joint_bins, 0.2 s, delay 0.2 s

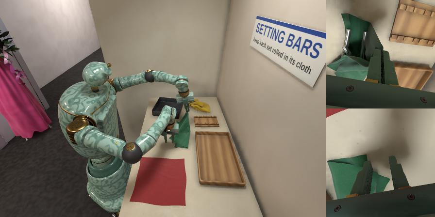R joints 99 28 -83 92 127 -118 16, 542 -116 57, -1 0 -100, -100 4 1, 30. L joints 115 12 -93 58 -121 106 101, 665 88 142, 19 0 -98, 98 -3 19, 2. Torso joints 226. Base. Camera 577 -815 786, -7 82 -57, 100 5 -5

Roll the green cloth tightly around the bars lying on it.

128 128 128 128 128 128 128 69 125 127 129 125 124 118 131 7 128 128 128 128
